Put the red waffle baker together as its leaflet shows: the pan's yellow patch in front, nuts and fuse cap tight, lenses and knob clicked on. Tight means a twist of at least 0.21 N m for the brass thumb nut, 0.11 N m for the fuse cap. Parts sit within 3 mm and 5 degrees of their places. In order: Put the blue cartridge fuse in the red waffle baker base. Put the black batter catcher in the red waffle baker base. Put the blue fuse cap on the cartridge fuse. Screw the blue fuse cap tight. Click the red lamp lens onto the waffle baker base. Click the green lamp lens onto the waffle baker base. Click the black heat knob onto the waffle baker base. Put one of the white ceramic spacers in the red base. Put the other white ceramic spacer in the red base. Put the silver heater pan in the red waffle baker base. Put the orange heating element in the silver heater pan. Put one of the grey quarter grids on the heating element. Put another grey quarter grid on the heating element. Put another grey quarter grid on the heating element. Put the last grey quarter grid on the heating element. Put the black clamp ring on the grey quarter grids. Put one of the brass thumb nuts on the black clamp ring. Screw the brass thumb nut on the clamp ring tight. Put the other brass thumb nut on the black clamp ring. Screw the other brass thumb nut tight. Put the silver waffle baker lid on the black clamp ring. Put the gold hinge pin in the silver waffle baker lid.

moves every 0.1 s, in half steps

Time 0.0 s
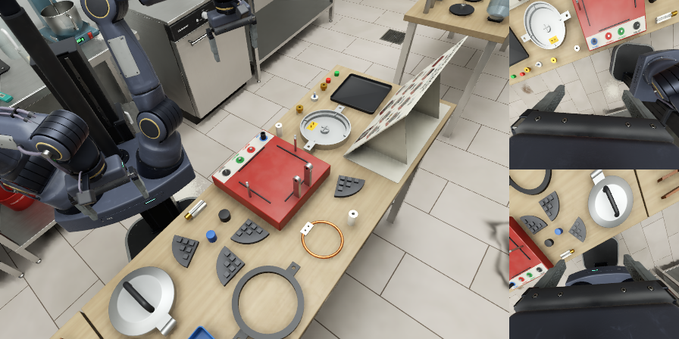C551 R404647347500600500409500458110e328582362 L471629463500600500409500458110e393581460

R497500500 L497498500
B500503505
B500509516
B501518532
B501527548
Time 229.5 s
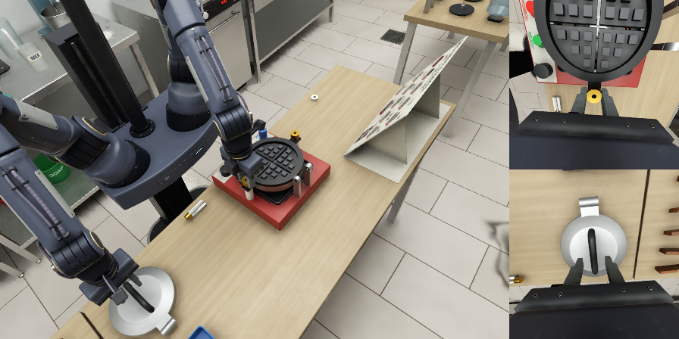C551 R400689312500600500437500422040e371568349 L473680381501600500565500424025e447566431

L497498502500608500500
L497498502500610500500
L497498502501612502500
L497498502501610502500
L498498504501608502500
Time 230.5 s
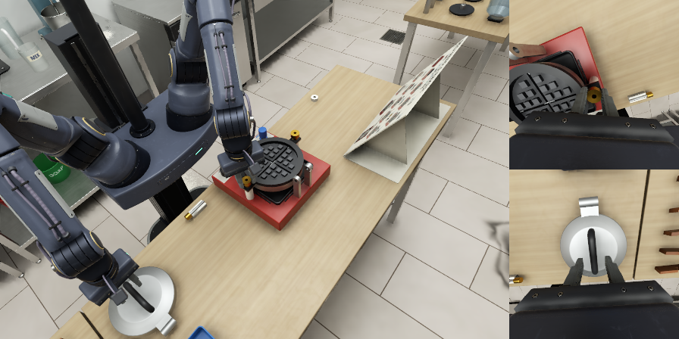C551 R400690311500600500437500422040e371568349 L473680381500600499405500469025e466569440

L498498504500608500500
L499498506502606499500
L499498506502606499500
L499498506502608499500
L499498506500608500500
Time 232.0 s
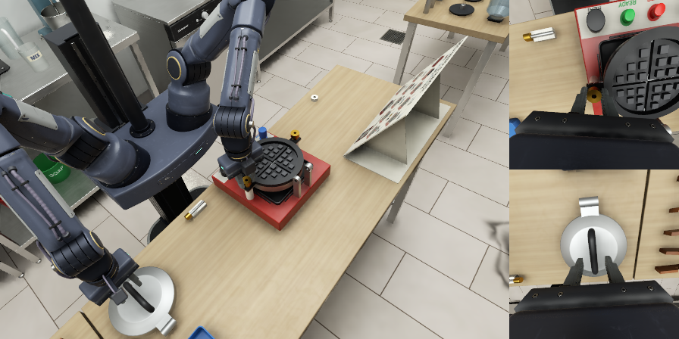C551 R400689312500600500437500422040e371568349 L473680381500600500582500557025e489583447

L500498503500606500500
L498498501500600500500
L498498501500566500500
L498498501500526500500
hold
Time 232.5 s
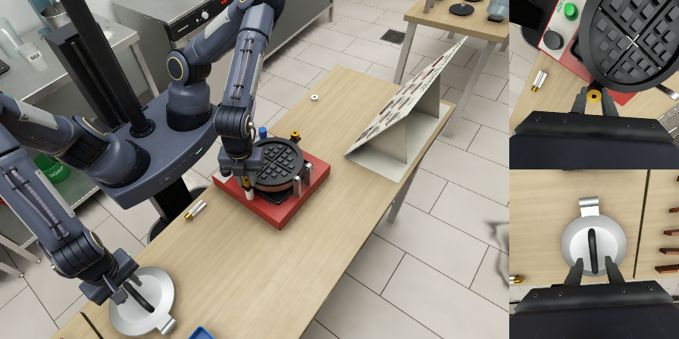C551 R400689312500600500437500422040e371568349 L473680381500600500599500484025e493587449

hold
L498498501500500500510
hold
hold
hold
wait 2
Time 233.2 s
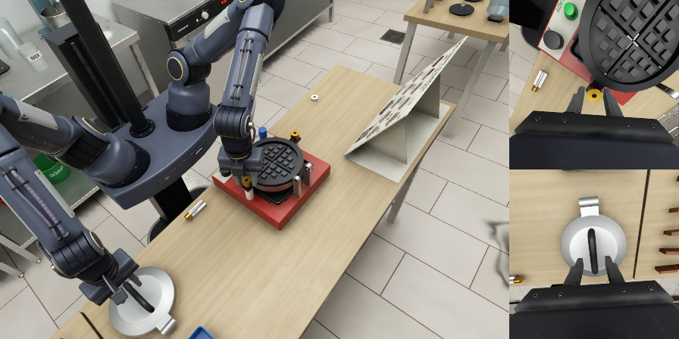C551 R400689312500600500437500422040e371568349 L473680381500600500599500483035e493587448

L500500503500492500500
L500500503500456500500
L500498503500418500500
L498498504500398500500e481480495
L500498503500392500500
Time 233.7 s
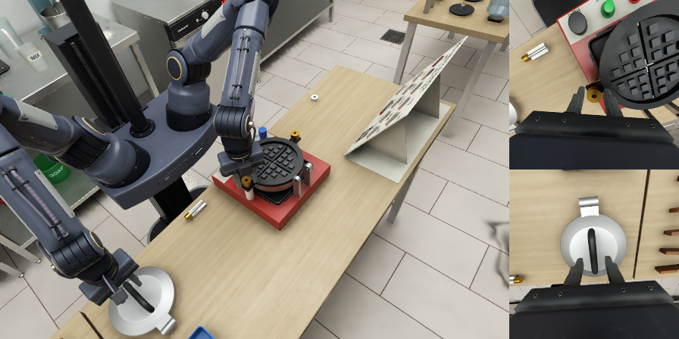C551 R400689312500600500437500422040e371568349 L473680381500600500591500541035e490584448

L500500503500392500500
L498498501500392500500
L498498501500390500500
L500498503500392500500
L500498503500392500500
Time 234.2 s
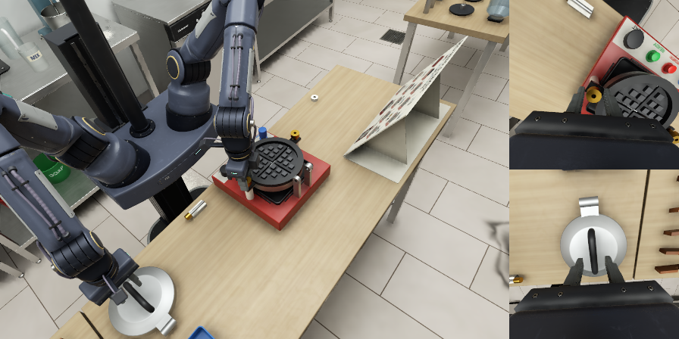C551 R400690312500600500437500422040e371568349 L473680381500600500516500599035e484578446

L500498503500392500500
L500498503502392499500
L498498501502392499500
L498498501500392500500
L500500503499394498500
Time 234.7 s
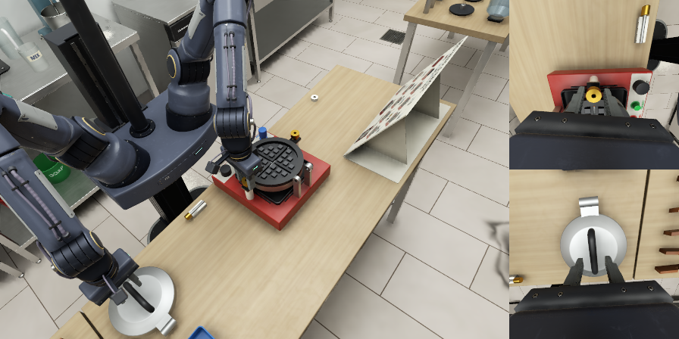C551 R400690312500600500437500422040e371568349 L473680381500600500426500568035e476573443

L500500503500392500500
L500498503500392500500
L501498502500392500500
L500498503500392500500
L498498501500392500500
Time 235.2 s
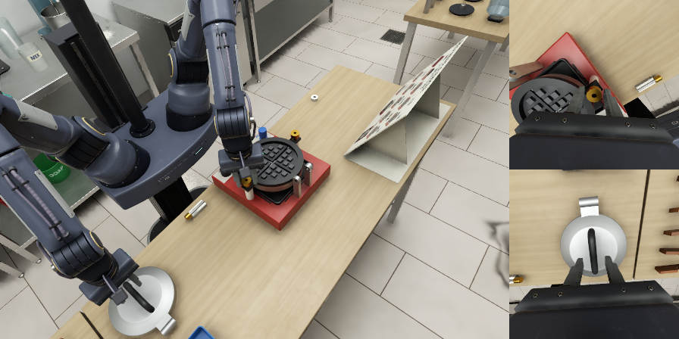C551 R400690312500600500437500422040e371568349 L473680381500600500403500477035e468570440

L500498503500390500500
L500500503500392500500
L500500503500394500500
L498498501500392500500
L500498503500392500500
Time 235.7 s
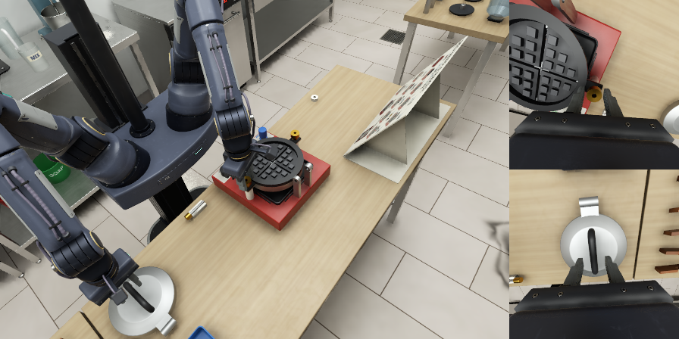C551 R400690312500600500437500422040e371568349 L473680381500600500466500406035e459567436

L500500503500394500500
L500500503500394500500
L498498501499394498500
L500498503499394498500
L498500504500392500500e468500482
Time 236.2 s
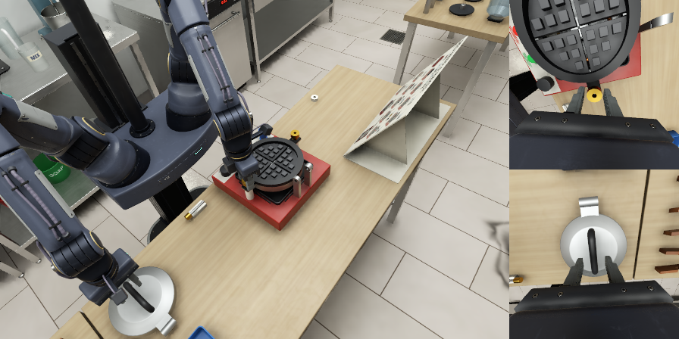C551 R400690312500600500437500422040e371568349 L473680381500600500550500413035e449566432

L500500503500392500500
L501498502500392500500
L500498503500400500500
L500498503500436500500
hold
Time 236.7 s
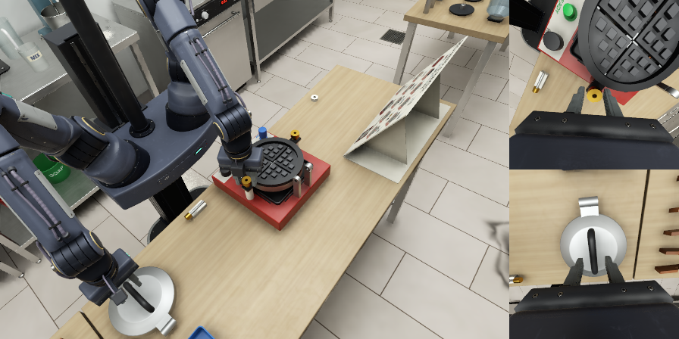C551 R400690312500600500437500422040e371568349 L473680381500600500599500483035e440567427

hold
L500498503499500498465
hold
hold
hold
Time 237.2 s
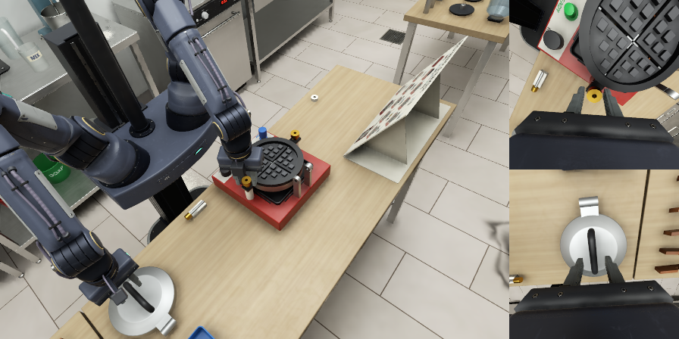C551 R400690312500600500437500422040e371568349 L473680381501600500599499484029e440567427

hold
hold
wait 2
L500500503500544500500
L500500503501588502500
L500500503501608502500
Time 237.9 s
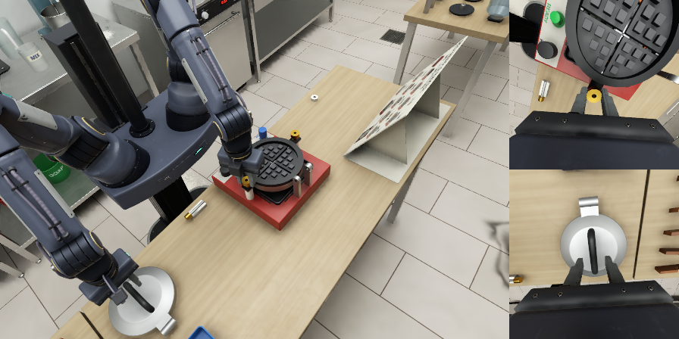C551 R400689312500600500437500422040e371568349 L473680381501600500594499465025e443566429

L498500504500608500500
L498500504500606500500
L498500504501608502500
L498500504501608502500
L498500504501608502500
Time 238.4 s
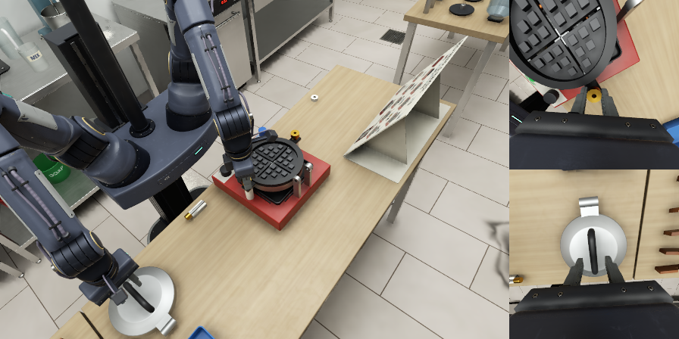C551 R400690312500600500437500422040e371568349 L473680381501600500512500401025e454566434

L498500504501606502500
L498500504501608502500
L498500504501608502500
L498500504501608502500
L498500504502606499500
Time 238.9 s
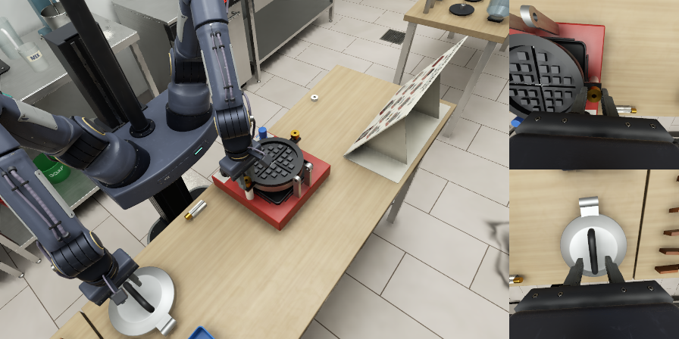C551 R400690312500600500437500422040e371568349 L473680381500600499425500434025e463568438

L498500504502608499500
L498500504500608500500
L498500504500608500500
L498500504502606499500
L498500504502608499500
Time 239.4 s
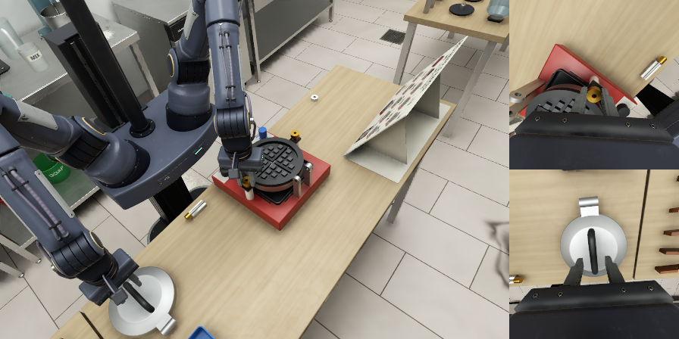C551 R400690312500600500437500422040e371568349 L473680381500600499403500526025e472571441

L498500504500606500500
L498500504500608500500
L501500504500608500500
L500500503500608500500
L500500503500608500500
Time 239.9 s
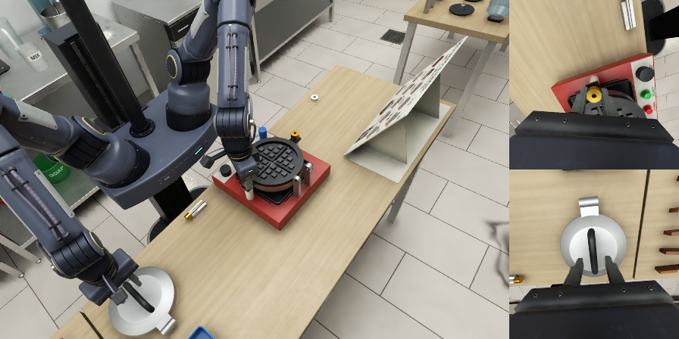C551 R400689312500600500437500422040e371568349 L473680381500600500468500595025e480575444

L500500503500606500500
L500500503500606500500
L500500503500608500500
L500500503500606500500
L500500503500608500500
